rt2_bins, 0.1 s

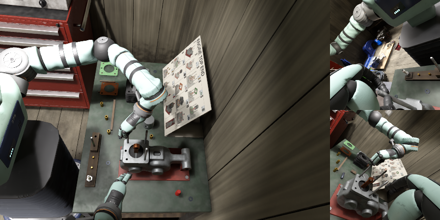R 474 -185 1082, 7 20 -98, 37 91 21, 81, tips 13 -10 103, 18 89 104, 3 90 105. L 486 32 1017, -2 -3 -100, 67 74 -4, 0, tips 15 -30 90, 16 -46 92, 5 -38 53. Base. Camera 512 -331 1797, 12 51 -85, 99 -2 13

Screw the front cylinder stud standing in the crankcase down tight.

0 128 128 128 128 128 128 0 128 128 128 128 128 128 128 128 128 128 128 128 128 128 151 255 127 134 133 127 122 134 128 128 128 128 128 128
